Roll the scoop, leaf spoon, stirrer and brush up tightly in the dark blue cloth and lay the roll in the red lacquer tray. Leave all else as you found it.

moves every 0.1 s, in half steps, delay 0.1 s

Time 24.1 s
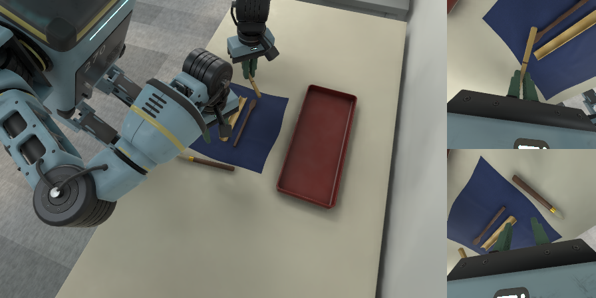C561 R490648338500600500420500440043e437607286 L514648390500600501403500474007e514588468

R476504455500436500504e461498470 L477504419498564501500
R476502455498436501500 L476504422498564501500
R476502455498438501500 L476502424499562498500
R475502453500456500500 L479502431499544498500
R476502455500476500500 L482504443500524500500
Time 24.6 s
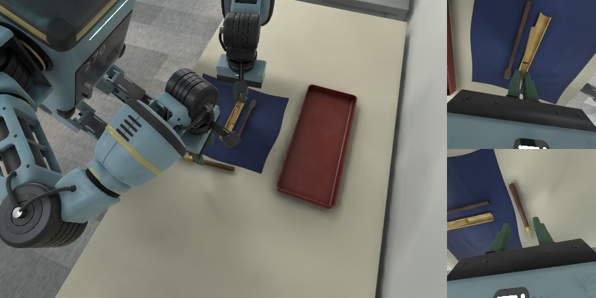C561 R484649327500600500462500408047e426606278 L508649371500600500404500527007e512589446

R485500471 L490502468500510500500
R495500491500498500500 L496500489
hold
hold
L522514489
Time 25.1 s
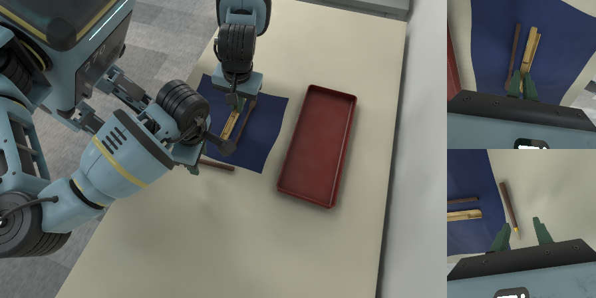C561 R480649321500600500472500404047e420607275 L505649363500600500407500537007e510590438

L540530479
L531540484
L515538493
L504526499497502499500
L500514500498502501510
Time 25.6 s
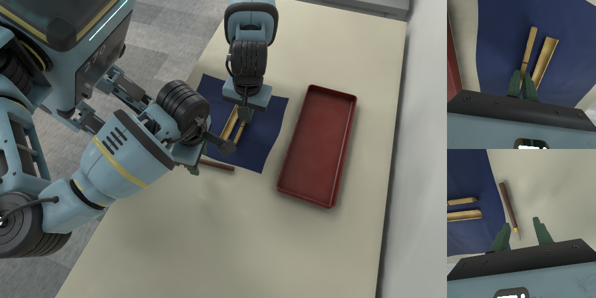C561 R481649321500600500472500404047e420607275 L511657359500600500407500537007e509595435

L500506500500500500508
hold
hold
hold
hold
